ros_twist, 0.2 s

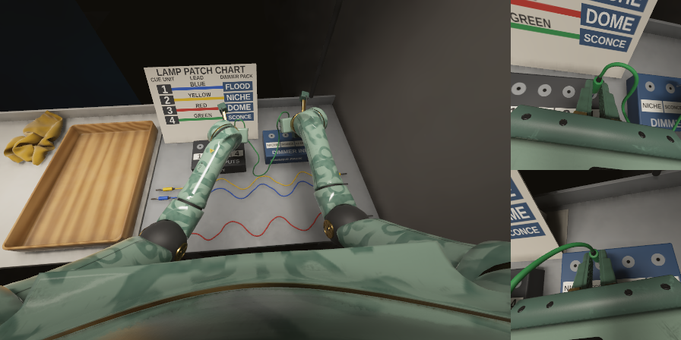R 623 -173 132, 70 8 -71, 12 -99 0, 12. L 589 36 133, 70 -7 -71, -11 -99 0, 12. Base. Head -4 59. Camera 100 -5 676, 51 -4 -86, -7 -100 0

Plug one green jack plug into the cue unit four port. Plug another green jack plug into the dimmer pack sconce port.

right_twist: {linear: {x: 0.000, y: 0.000, z: 0.000}, angular: {x: 0.00, y: 0.00, z: 0.00}}
right_gripper: {position: 0.000}
left_twist: {linear: {x: 0.000, y: 0.000, z: -0.020}, angular: {x: -0.02, y: -0.26, z: 0.00}}
left_gripper: {position: 0.000}
cmd_vel: {linear: {x: 0.000, y: 0.000}, angular: {z: 0.00}}
head: {pan: 0.00, tilt: 0.00}
